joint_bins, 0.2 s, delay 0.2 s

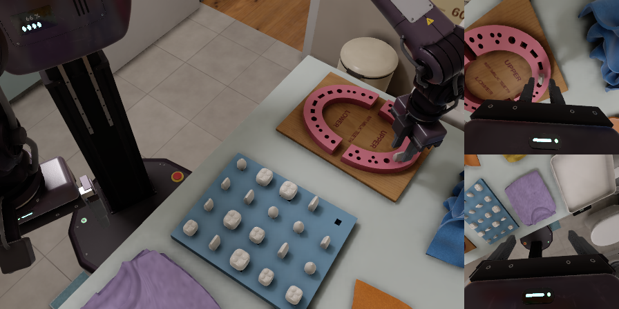R joints 134 22 -123 94 -74 39 155, 488 -134 332, 1 1 -100, 1 -100 -1, 110. L joints 92 58 -123 55 -65 19 -10, 493 533 70, 0 0 -100, 98 -18 0, 29. Torso joints 791. Base. Camera 788 -42 831, -50 27 -82, 49 87 -1

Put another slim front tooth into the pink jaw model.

128 128 128 128 128 128 128 255 130 122 136 143 123 120 168 67 128 128 128 128
